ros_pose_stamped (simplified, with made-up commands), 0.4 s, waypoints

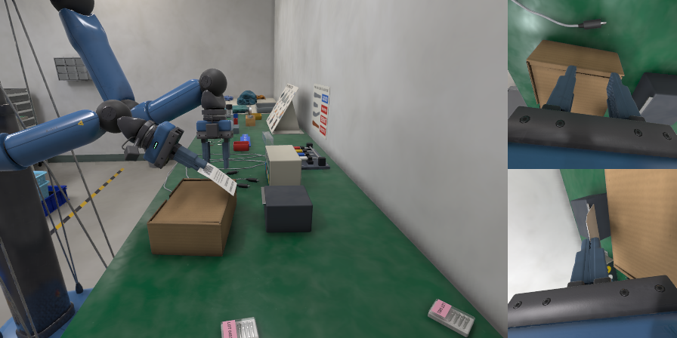R 563 66 160, 81 26 -52, -50 -16 -85, 0. L 538 193 120, 7 -16 -98, 96 29 2, 44. Base. Camera 912 -492 381, -34 88 -34, 94 35 -1
right_pose: {position: {x: 0.5629, y: 0.0655, z: 0.1597}, orientation: {x: -0.704, y: 0.516, z: -0.288, w: 0.394}}
right_gripper: {position: 0.0003}
left_pose: {position: {x: 0.5376, y: 0.1930, z: 0.1196}, orientation: {x: 0.594, y: 0.800, z: -0.043, w: 0.077}}
left_gripper: {position: 0.0442}
base: {forward: 0.0000, left: 0.0000, turn_left: 0.000}

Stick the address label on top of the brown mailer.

right_pose: {position: {x: 0.5233, y: 0.0466, z: 0.1192}, orientation: {x: -0.695, y: 0.518, z: -0.297, w: 0.401}}
right_gripper: {position: 0.0002}
left_pose: {position: {x: 0.5375, y: 0.1929, z: 0.1197}, orientation: {x: 0.594, y: 0.800, z: -0.043, w: 0.077}}
base: {forward: 0.0000, left: -0.0001, turn_left: 0.000}
